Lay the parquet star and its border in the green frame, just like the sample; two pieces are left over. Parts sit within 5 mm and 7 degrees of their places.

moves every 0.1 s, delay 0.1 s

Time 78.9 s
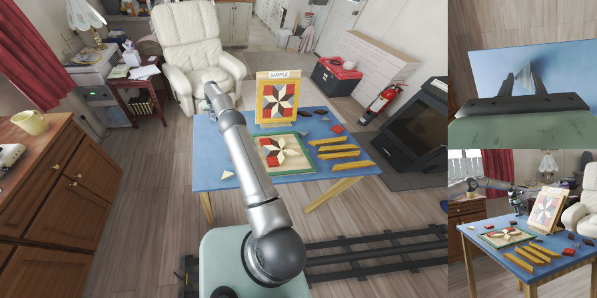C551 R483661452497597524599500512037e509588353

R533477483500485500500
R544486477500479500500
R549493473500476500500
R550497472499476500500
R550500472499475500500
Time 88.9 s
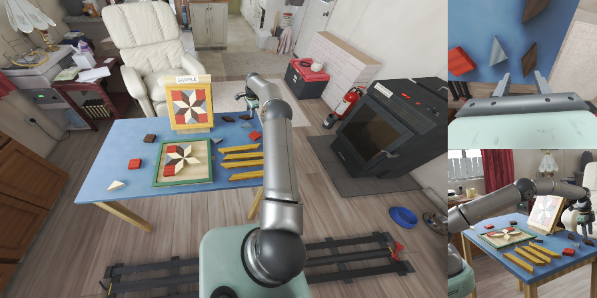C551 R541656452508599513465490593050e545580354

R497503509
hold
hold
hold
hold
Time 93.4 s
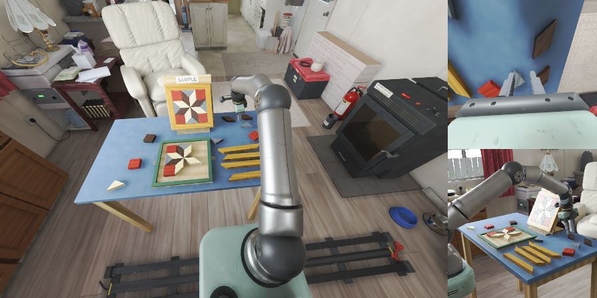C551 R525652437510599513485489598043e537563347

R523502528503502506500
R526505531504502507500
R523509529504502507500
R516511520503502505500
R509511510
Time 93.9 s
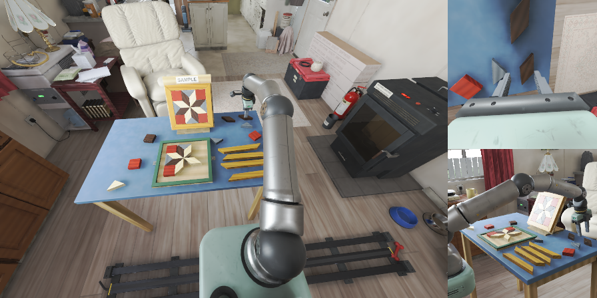C551 R535655451500598518490483598050e545576353

R502506503
R500503501
hold
hold
hold
hold
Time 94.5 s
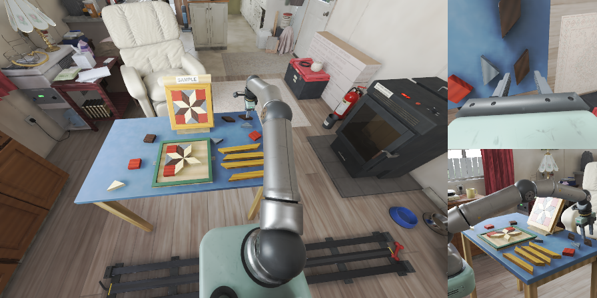C551 R538658454498598519491481598050e546581355

hold
R500505502
R501510503500499500500
R501514503
R500514502
R499513501
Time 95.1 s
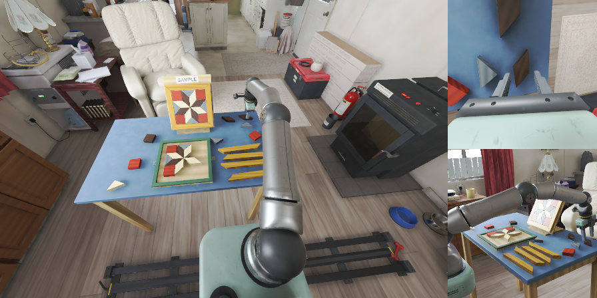C551 R538661455498598519490481598050e545584356

R500510500
R500506500
hold
hold
R500500500500500500482
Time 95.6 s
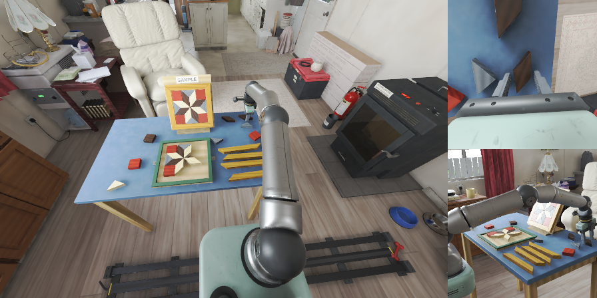C551 R538666455498598519490481598050e545587357

hold
hold
hold
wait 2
R500493500
R499484499
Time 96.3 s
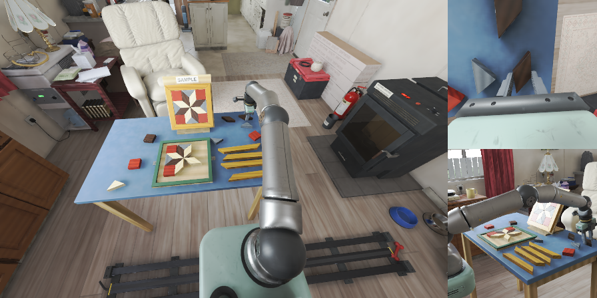C551 R538666455498598519490481598038e545587357

R492476490500502500500
R483473479500505500500
R472477467500507500500
R465487457500509500500
R462495452499510500500
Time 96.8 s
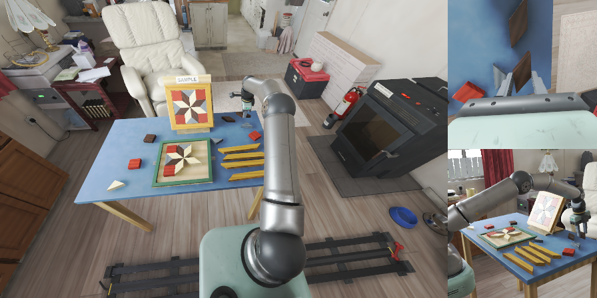C551 R531655447499598519497480598038e543569350

R461498452499511500500
R461500453499511500500
R461500452499510500500
R461500452499510501500
R461501452499510500500
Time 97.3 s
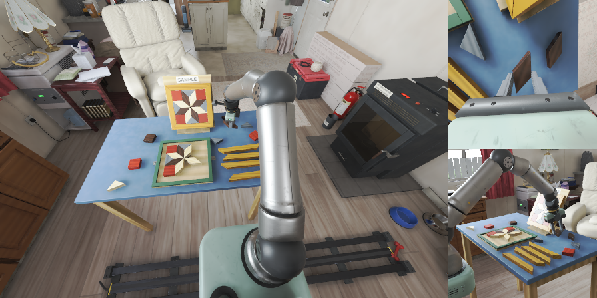C551 R510653420503598519516480597038e531547336

R462500453500511500500
R461500453500511500500
R461500453499510500500
R461500453499510500500
R461500452499511500500
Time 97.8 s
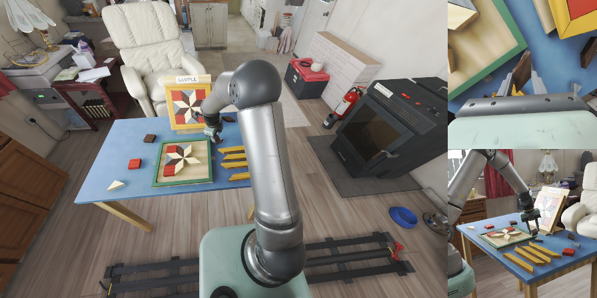C551 R489653394507598518535481591038e516537322

R461500452500511500500
R461500453500510500500
R462501454499510500500
R464503457499510500500
R469505462500509500500
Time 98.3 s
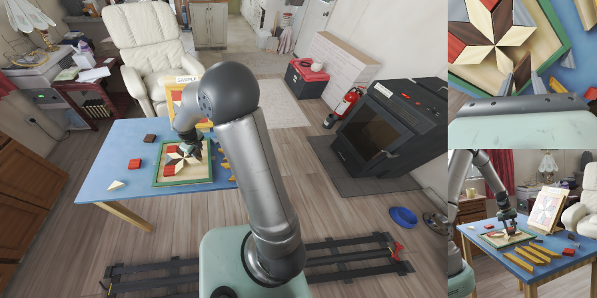C551 R468653367510598516553481583038e504533308

R479506474500506500500
R489507487
R495505495
hold
R500500500
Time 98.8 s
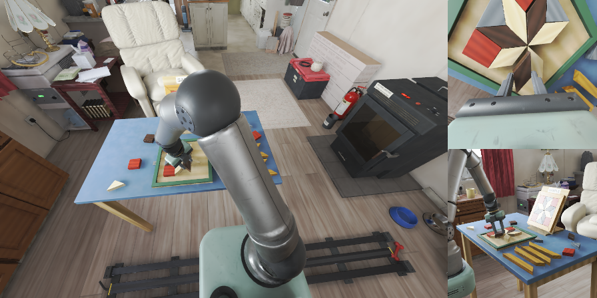C551 R458656355512598515560481577038e497533303

hold
hold
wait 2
R500503500
R501506500
R501508501
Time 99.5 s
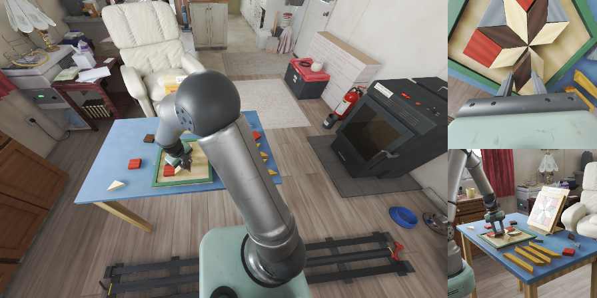C551 R458657355512598515560481577038e497534303

R500509501500501500500
R499509502
R498508503
R498506504
R499504503
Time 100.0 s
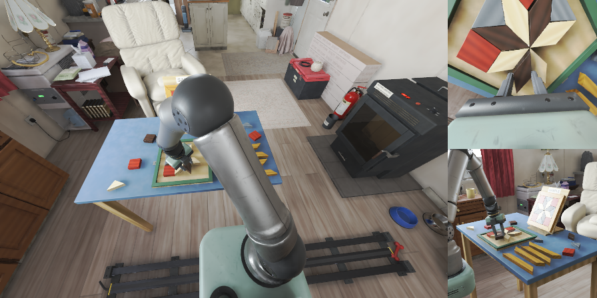C551 R457661356512598515561481577038e494536306

R500502502
R500501501500500500510
R500501500500500500507
hold
hold
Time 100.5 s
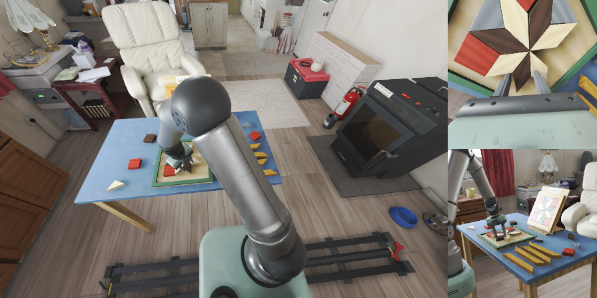C551 R457663356512598515561481577045e493537306

hold
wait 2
R500492500
R501484503
R509480516500500501500
R518481531499501502509
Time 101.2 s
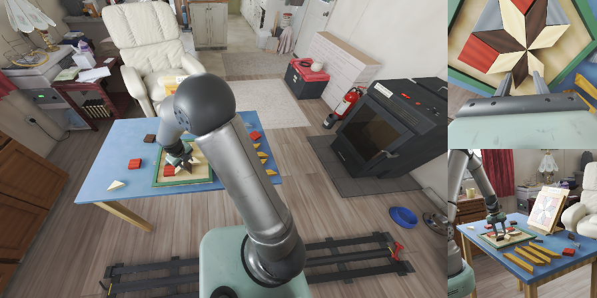C551 R458658358512598515561481577045e495536306

R526486544499501503500
R529492551499501504500
R531497554499502504500
R531499554499502504500
R531500554499502503500
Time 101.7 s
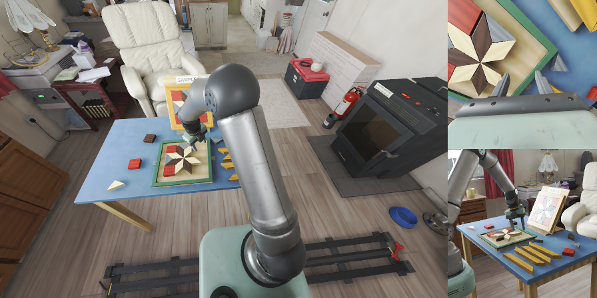C551 R472653384506599513564487576054e506537316

R531500554499502503500
R530500554500501504500
R531500554500501504500
R531500554499502504500
R530501553499502504500
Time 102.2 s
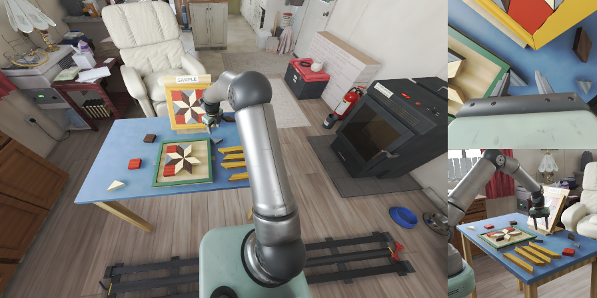C551 R489653414499599510567493574054e517548333

R531501554500502504500
R531501553500502504500
R528504549500502503500
R524506544500502503500
R517506531
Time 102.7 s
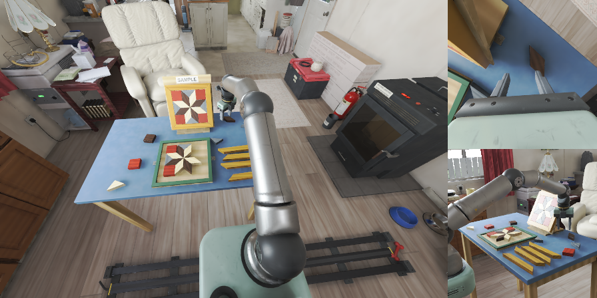C551 R505654442493599508570499571054e527570350

R511506518501501501500
R504503508
hold
hold
hold
